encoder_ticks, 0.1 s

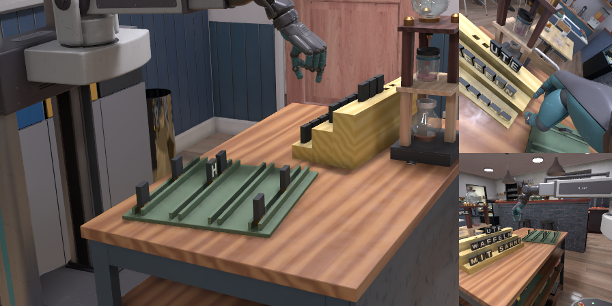R joints 4 93 83 4 -62 1, 702 -15 217, -10 10 -99, 99 -8 -11, 16, tips 15 23 122, 15 72 123, 6 37 87, -8 31 78, -18 32 70. Torso joints 700. Camera 1322 -1745 664, -42 85 -33, 90 42 -5
2096,3102,83,2098,1345,2064,16,15,23,122,15,72,123,6,37,87,-8,31,78,-18,32,70,700

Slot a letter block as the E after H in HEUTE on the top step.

2168,3103,52,2146,1332,1958,16,15,23,122,15,72,123,6,36,86,-8,31,78,-18,32,71,700
